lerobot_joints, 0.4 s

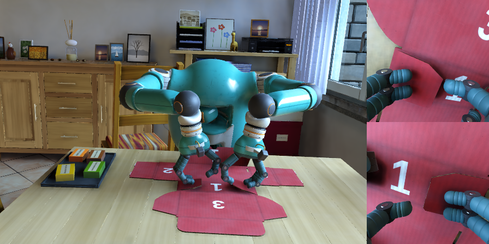R joints 114 40 -65 60 -85 90 -62, 633 -51 17, -8 20 -98, 29 -93 -21, 38, tips 0 -28 129, 12 28 131, -12 27 131. L joints 118 43 -76 64 -82 79 -27, 659 59 17, 6 -20 -98, 28 -94 21, 38, tips 0 28 129, 12 -27 131, -12 -27 131. Torso joints 312. Base. Camera 1584 -83 422, -97 -2 -24, -3 100 3
{"right_j1.pos": 114.3, "right_j2.pos": 39.6, "right_j3.pos": -65.3, "right_j4.pos": 60.2, "right_j5.pos": -84.9, "right_j6.pos": 90.4, "right_j7.pos": -61.6, "right_grip.pos": 30, "right_thumb_x.pos": 0.0, "right_thumb_y.pos": -28.0, "right_thumb_z.pos": 129.4, "right_index_x.pos": 11.5, "right_index_y.pos": 28.1, "right_index_z.pos": 131.4, "right_middle_x.pos": -11.5, "right_middle_y.pos": 26.9, "right_middle_z.pos": 130.8, "left_j1.pos": 118.4, "left_j2.pos": 43.4, "left_j3.pos": -75.7, "left_j4.pos": 63.7, "left_j5.pos": -82.3, "left_j6.pos": 79.3, "left_j7.pos": -27.3, "left_grip.pos": 30, "left_thumb_x.pos": 0.0, "left_thumb_y.pos": 28.3, "left_thumb_z.pos": 129.4, "left_index_x.pos": 11.5, "left_index_y.pos": -27.0, "left_index_z.pos": 131.0, "left_middle_x.pos": -11.5, "left_middle_y.pos": -26.9, "left_middle_z.pos": 131.0, "t1.pos": 311.6, "forward.pos": 0.0, "left.pos": 0.0, "turn_left.pos": 0.0}

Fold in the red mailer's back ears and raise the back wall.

{"right_j1.pos": 113.8, "right_j2.pos": 39.5, "right_j3.pos": -65.4, "right_j4.pos": 60.2, "right_j5.pos": -85.1, "right_j6.pos": 89.8, "right_j7.pos": -61.6, "right_grip.pos": 31, "right_thumb_x.pos": 0.0, "right_thumb_y.pos": -27.9, "right_thumb_z.pos": 129.4, "right_index_x.pos": 11.5, "right_index_y.pos": 28.8, "right_index_z.pos": 131.3, "right_middle_x.pos": -11.5, "right_middle_y.pos": 26.1, "right_middle_z.pos": 131.2, "left_j1.pos": 117.9, "left_j2.pos": 43.3, "left_j3.pos": -75.8, "left_j4.pos": 63.6, "left_j5.pos": -82.6, "left_j6.pos": 78.7, "left_j7.pos": -27.4, "left_grip.pos": 30, "left_thumb_x.pos": 0.0, "left_thumb_y.pos": 29.0, "left_thumb_z.pos": 130.2, "left_index_x.pos": 11.5, "left_index_y.pos": -27.1, "left_index_z.pos": 130.9, "left_middle_x.pos": -11.5, "left_middle_y.pos": -27.6, "left_middle_z.pos": 132.2, "t1.pos": 311.5, "forward.pos": 0.0, "left.pos": -0.1, "turn_left.pos": 0.0}
